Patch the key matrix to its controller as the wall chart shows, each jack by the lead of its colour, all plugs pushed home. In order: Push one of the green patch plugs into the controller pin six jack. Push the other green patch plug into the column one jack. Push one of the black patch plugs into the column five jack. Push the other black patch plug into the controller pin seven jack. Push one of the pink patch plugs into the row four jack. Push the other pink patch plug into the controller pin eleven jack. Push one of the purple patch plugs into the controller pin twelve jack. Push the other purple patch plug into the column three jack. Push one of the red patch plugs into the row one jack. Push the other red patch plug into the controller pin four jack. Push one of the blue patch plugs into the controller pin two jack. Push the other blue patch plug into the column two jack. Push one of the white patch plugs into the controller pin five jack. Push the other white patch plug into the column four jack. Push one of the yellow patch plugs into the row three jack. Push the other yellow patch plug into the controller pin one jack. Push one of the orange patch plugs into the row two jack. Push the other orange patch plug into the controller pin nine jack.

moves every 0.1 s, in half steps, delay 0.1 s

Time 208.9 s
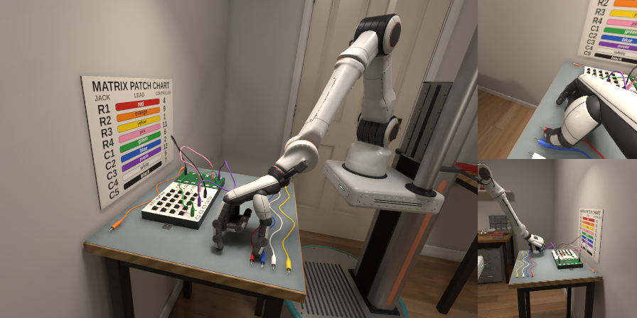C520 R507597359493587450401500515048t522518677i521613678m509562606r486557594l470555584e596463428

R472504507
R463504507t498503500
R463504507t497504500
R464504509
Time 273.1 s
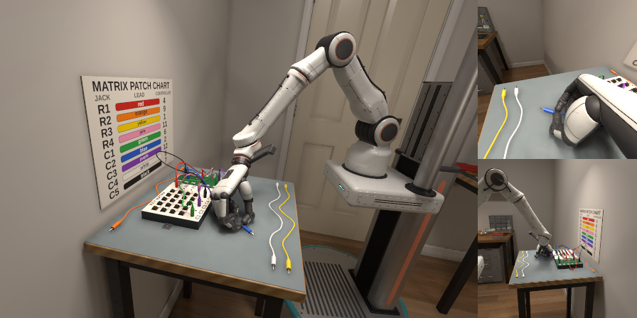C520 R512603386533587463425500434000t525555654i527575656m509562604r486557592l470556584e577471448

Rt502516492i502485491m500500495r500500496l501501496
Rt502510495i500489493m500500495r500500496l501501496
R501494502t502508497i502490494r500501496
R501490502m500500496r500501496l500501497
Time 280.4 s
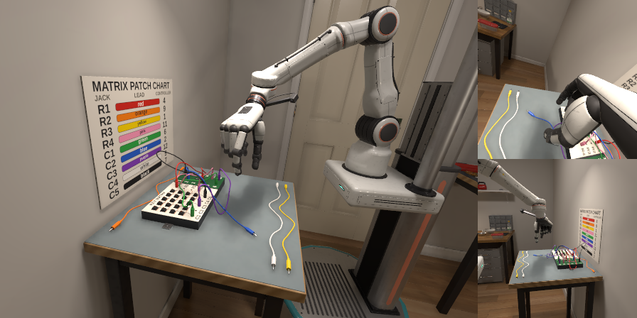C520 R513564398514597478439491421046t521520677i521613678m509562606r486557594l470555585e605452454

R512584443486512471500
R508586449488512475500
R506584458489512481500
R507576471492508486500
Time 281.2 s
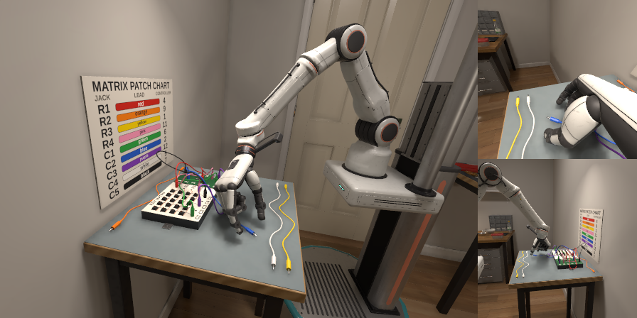C520 R516594381536586465429501429046t521520677i521613678m509562606r486557594l470555585e583466446

hold
hold
hold
R501502502502500503500t501503496i500494490
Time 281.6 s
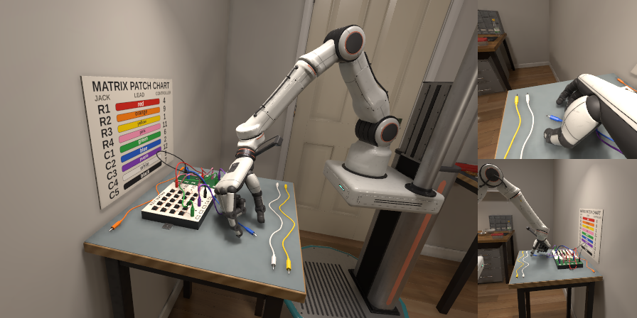C520 R517595381535587465429500430046t521520677i521613678m509562606r486557594l470555585e583466446

R503508501507502508500t501508488i502489480
R504512500510502510500t502511479i502490481
R504514500511502512500t501505485i502491489
R503514501511504512500t500502491i501490497
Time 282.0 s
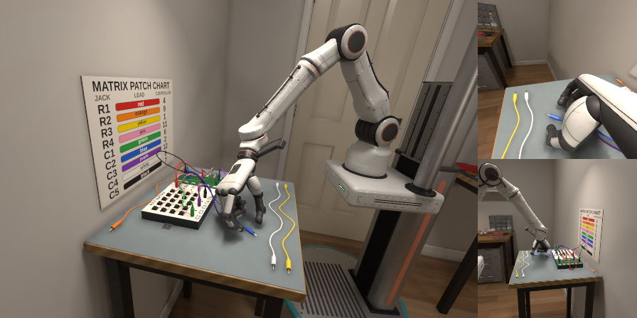C520 R517597381530590469428500430029t523531660i523601658m509562606r486557594l470555585e585465445

R505516502510502510500t500506497i501489500
R504516503508502507500t501511498i500495500
R502516503505500504500i500495500
R503512501501500502500t501506500
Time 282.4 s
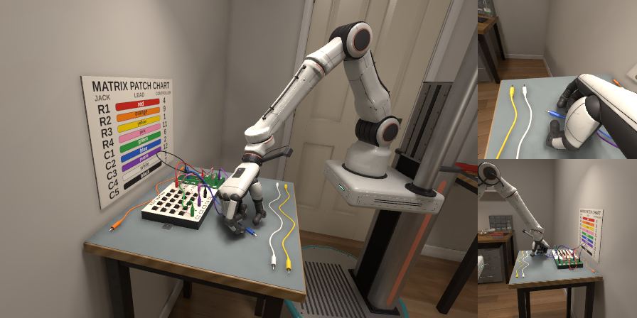C520 R516602381524594475427500432016t524539655i524591657m509562605r486557594l470555585e586465443

R503508501t500500499i500499500
Rt500503498i501493497m500500498r500501499l500501498
Rt501512495i503485494m500500496r500500496l501500497
Rt502520492i504478489m500500495r500500496l501500496
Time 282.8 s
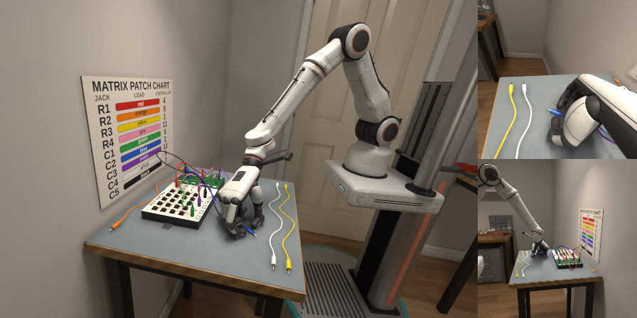C520 R517603381524594475427500432005t524546653i526582654m509561603r486557592l470555583e585465443

R501498502i502486493m500500495r500500496l501501496
Rt500495503i499505504m500500504r499500503l500500503
R501498502t500501500i500499501m500500503r499501502l500500501
R501500502t500504499i501495498m500501497r500501497l500501497
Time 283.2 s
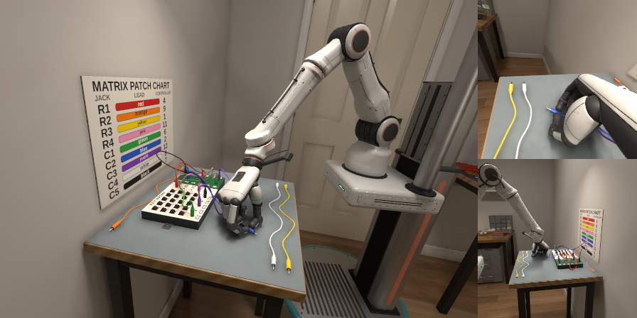C520 R516604381524594475427500432000t525550652i526579654m509561602r486557591l470555582e585466443

Rt501510497i502489496m500500495r500500496l501501496
Rt501508498i501492498m500500495r500500496l501501496
Rt501508498i501492498m500500496r500501496l501501497
Rt501510497i502490496m500500496r500501496l500501497
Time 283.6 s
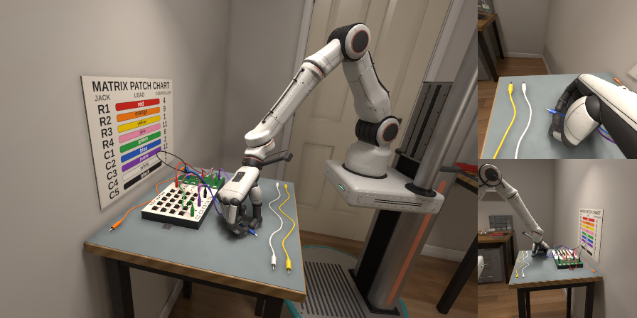C520 R516604381524594475427500432000t525551653i527576655m509562597r486557587l470557578e585466443

Rt501511496m500500496r500501496l500501497
Rt501512495i502489494m500501497r499501497
R503498501t501513495i501488494r499502498
R503494501m500501500
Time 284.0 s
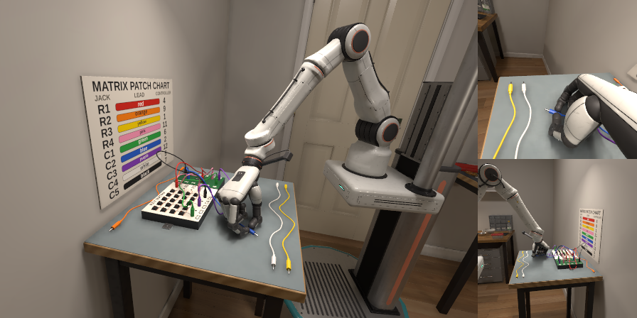C520 R516603381524594475427500432000t525552653i526576656m509563592r486559582l469558574e585466443

R503484501t502514494i503487493m500500501r500501501l500500501
R503470501t502513494m500501500r500501500l500501500
R504466503t501510495i502490494m500501498r500501498l500501499
R502470503l500501498
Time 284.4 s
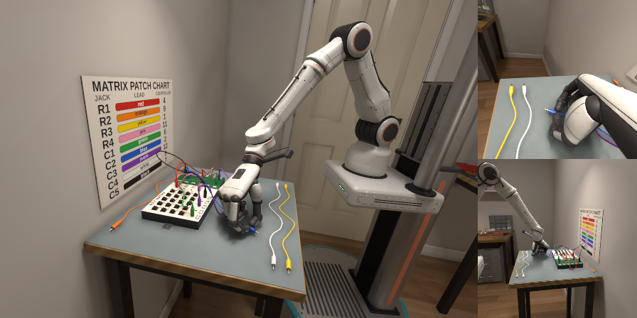C520 R517599381523594475427500432000t525552654i529576656m509564592r486560582l469559574e588463444

R501482502m500500498r500501498
R501492502t502510495i501489494
Ri502490494r500501499l501500499
Ri502490494
